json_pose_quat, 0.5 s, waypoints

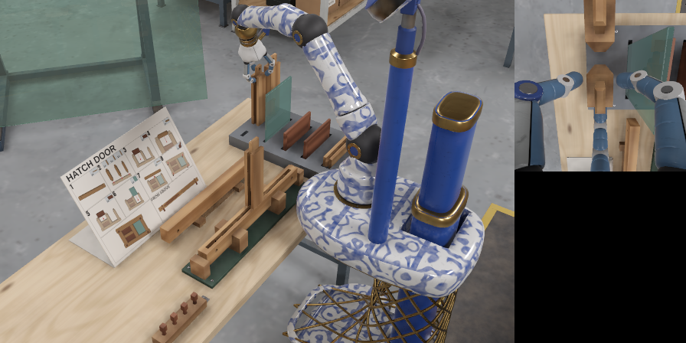R 596 -252 204, -1 -32 -95, -85 51 -16, 45, tips 0 -32 146, 26 15 145, -26 15 145. Base. Camera -423 1317 1286, 42 -65 -63, -84 -54 0
{"arm": {"position": [0.596, -0.252, 0.204], "rotation": [0.085, 0.475, -0.864, 0.140], "gripper": 0.045, "thumb": [0.000, -0.032, 0.146], "index": [0.026, 0.015, 0.145], "middle": [-0.026, 0.015, 0.145]}, "base": [0.000, 0.000, 0.000]}

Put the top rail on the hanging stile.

{"arm": {"position": [0.597, -0.253, 0.184], "rotation": [0.084, 0.476, -0.864, 0.141], "gripper": 0.037, "thumb": [0.000, -0.027, 0.147], "index": [0.022, 0.013, 0.146], "middle": [-0.023, 0.013, 0.146]}}
